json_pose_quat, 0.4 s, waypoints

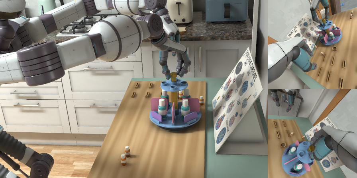R 849 7 228, 0 -1 -100, 79 61 -1, 33, tips 21 31 153, 33 85 154, 8 84 154. L 810 306 217, 0 0 -100, -70 71 0, 19, tips 22 -30 153, 23 -86 155, 9 -54 93. Base. Camera 963 -1377 821, -18 89 -42, 98 16 -8
{"right": {"position": [0.849, 0.007, 0.228], "rotation": [0.003, 0.443, 0.897, -0.005], "gripper": 0.033, "thumb": [0.021, 0.031, 0.153], "index": [0.033, 0.085, 0.154], "middle": [0.008, 0.084, 0.154]}, "left": {"position": [0.810, 0.306, 0.217], "rotation": [0.002, -0.379, 0.925, -0.001], "gripper": 0.019, "thumb": [0.022, -0.030, 0.153], "index": [0.023, -0.086, 0.155], "middle": [0.009, -0.054, 0.093]}, "base": [0.000, 0.000, 0.000]}

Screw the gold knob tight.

{"right": {"position": [0.849, 0.008, 0.229], "rotation": [0.000, 0.441, 0.898, -0.002], "middle": [0.009, 0.085, 0.155]}, "left": {"thumb": [0.021, -0.030, 0.153], "index": [0.022, -0.086, 0.155]}}
